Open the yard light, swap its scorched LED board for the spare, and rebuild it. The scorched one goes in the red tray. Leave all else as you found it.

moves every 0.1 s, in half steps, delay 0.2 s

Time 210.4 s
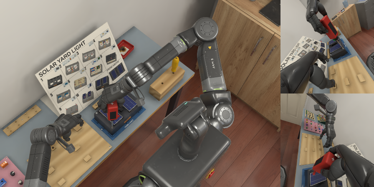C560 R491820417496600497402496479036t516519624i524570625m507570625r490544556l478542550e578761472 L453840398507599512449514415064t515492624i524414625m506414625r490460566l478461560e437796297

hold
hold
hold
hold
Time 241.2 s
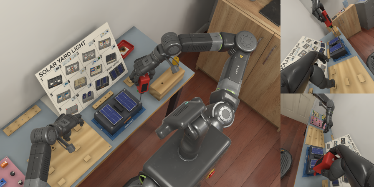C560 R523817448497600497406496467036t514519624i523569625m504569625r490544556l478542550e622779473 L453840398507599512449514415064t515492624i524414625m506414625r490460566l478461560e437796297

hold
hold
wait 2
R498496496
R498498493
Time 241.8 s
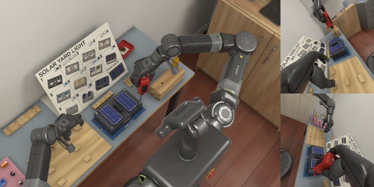C560 R523818448497600496406496467036t514519624i523569625m504569625r490544556l478542550e622779473 L453840399507599512449514415064t515492624i524414625m506414625r490460566l478461560e437796297

hold
R500500497
R501500499t503548479m501478490
R501502499
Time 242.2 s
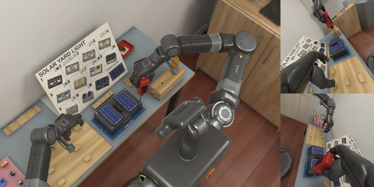C560 R523819448497600497406496467036t514519624i523569625m504569625r490544556l478542550e622779473 L453840399507599512449514415064t515492624i524414625m506414625r490460566l478461560e437796297

R501502499
R501502499
R501502499
R501502499t507548480m501476489
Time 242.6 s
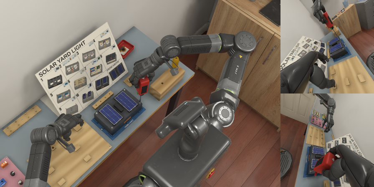C560 R523820448497600497406496467036t511520624i523569625m505570625r490544556l478542550e622780473 L453840399507599512449514415064t515492624i524414625m506414625r490460566l478461560e437796297

R500500497
hold
R501498499
Rt510548479i497477491
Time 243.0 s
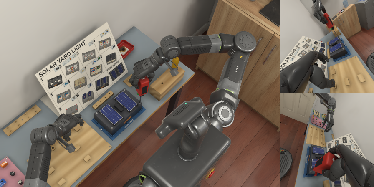C560 R523821447497600496406496467035t510520624i524568625m508570625r490544556l478542550e622780473 L453840399507599512449514415064t515492624i524414625m506414625r490460566l478461560e437796297

hold
R501502499
R501506499
R501508499t511549479
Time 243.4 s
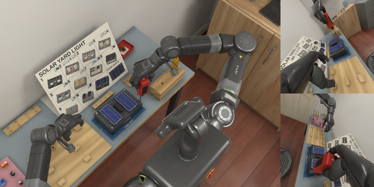C560 R523821448497600497406496467035t511519624i525568625m509570625r490544556l478542550e622780473 L453840399507599512449514415064t515492624i524414625m506414625r490460566l478461560e437796297

hold
R500510500
hold
Rt512549479m496475489
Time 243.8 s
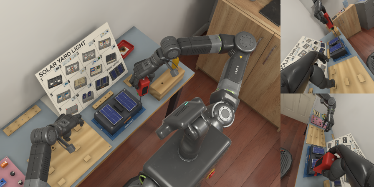C560 R523821447497600497406496467035t512519624i525568625m509570625r490544556l478542550e622780473 L453840398507599512449514415064t515492624i524414625m506414625r490460566l478461560e437796297

hold
Rt515549479
R501510501
hold
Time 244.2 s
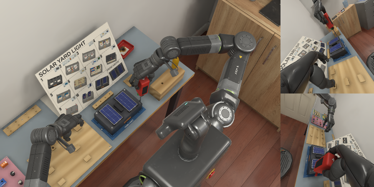C560 R523821447497600497406496466035t509519624i525568625m507571625r490544556l478542550e622780473 L453840398507599512449514415064t515492624i524414625m506414625r490460566l478461560e437796297

Rt517549478
hold
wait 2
Rt518550478
hold
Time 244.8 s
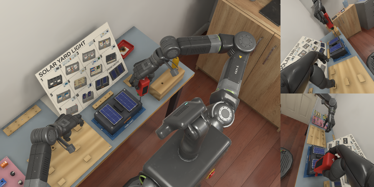C560 R523821447498600496407496465035t509519624i525567625m507571625r490544556l478542550e621780473 L453840398507599512449514415064t515492624i524414625m506414625r490460566l478461560e437796297

Rt519550477
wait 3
R501506501500490500500e500496500
R501504501500474500500
R501502501499464501500t519550477i496476491
R503500500497462500500
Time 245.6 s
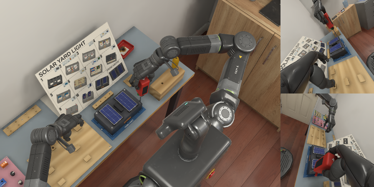C560 R523821447497600497408496461035t511519624i525568625m506571625r490544556l478542550e621780473 L453840398507599512449514415064t515492624i524414625m506414625r490460566l478461560e437796297

R504498498499462499500
R503498497500464500500t509550477m500479490
R503494497499464501500
R503492497499464501500t502550478m500482492
